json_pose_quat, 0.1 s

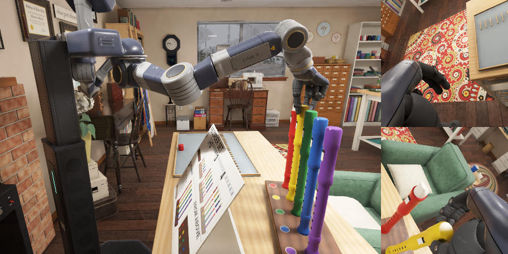R 356 -735 344, 2 -1 -100, 97 -26 2, 25, tips 15 25 124, 24 64 125, 6 65 126, -10 43 56, -22 41 51. L 444 246 329, 0 0 -100, -94 34 1, 50, tips 15 -15 124, 23 -79 126, 7 -79 125, -10 -41 66, -21 -39 59. Base. Camera -386 -968 496, 69 67 -29, 69 -72 -1
{"right": {"position": [0.356, -0.735, 0.344], "rotation": [0.012, 0.793, 0.610, 0.006], "gripper": 0.025, "thumb": [0.015, 0.025, 0.124], "index": [0.024, 0.064, 0.125], "middle": [0.006, 0.065, 0.126], "ring": [-0.010, 0.043, 0.056], "little": [-0.022, 0.041, 0.051]}, "left": {"position": [0.444, 0.246, 0.329], "rotation": [0.002, 0.575, -0.818, -0.002], "gripper": 0.050, "thumb": [0.015, -0.015, 0.124], "index": [0.023, -0.079, 0.126], "middle": [0.007, -0.079, 0.125], "ring": [-0.010, -0.041, 0.066], "little": [-0.021, -0.039, 0.059]}, "base": [0.000, 0.000, 0.000]}

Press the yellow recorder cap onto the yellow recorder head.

{"right": {"position": [0.356, -0.734, 0.345], "gripper": 0.029, "thumb": [0.015, 0.023, 0.124], "index": [0.024, 0.068, 0.125], "middle": [0.006, 0.068, 0.126], "ring": [-0.011, 0.042, 0.056], "little": [-0.021, 0.041, 0.051]}, "left": {"rotation": [0.002, 0.575, -0.818, -0.001], "gripper": 0.049, "index": [0.023, -0.080, 0.126], "ring": [-0.010, -0.040, 0.065]}}
